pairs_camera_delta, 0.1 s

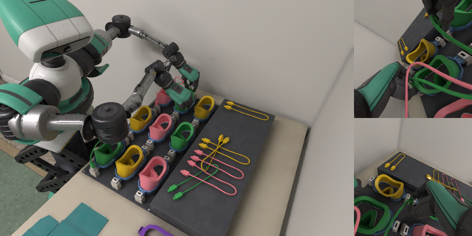R 36 -57 1067, 12 55 83, 86 35 -36, 4, tips 16 34 124, 16 60 125, 7 45 63, -10 43 56, -22 41 51. L 69 -142 1219, 8 63 77, -87 -34 37, 3, tips 14 -35 124, 16 -60 125, 7 -44 66, -10 -42 58, -22 -41 53. Base. Camera 740, 0 -74 -67

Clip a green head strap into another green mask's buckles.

R: position x=-9 y=+1 z=+7 grip=-4 thumb thumb_x=+1 thumb_y=+11 thumb_z=-4 index index_x=+2 index_y=-11 index_z=-4 middle middle_x=+0 middle_y=+0 middle_z=+0 ring ring_x=+0 ring_y=+0 ring_z=+0 little little_x=+1 little_y=+0 little_z=+0 | L: position x=+8 y=-14 z=+7 rotation rx=-5.5 ry=-2.0 rz=+2.9 grip=-3 thumb thumb_x=+2 thumb_y=-11 thumb_z=-3 index index_x=+2 index_y=+11 index_z=-3 middle middle_x=+0 middle_y=+0 middle_z=-2 ring ring_x=-1 ring_y=-1 ring_z=-2 little little_x=+0 little_y=+0 little_z=+0 | base forward=+0 left=+0 turn_left=+0.0
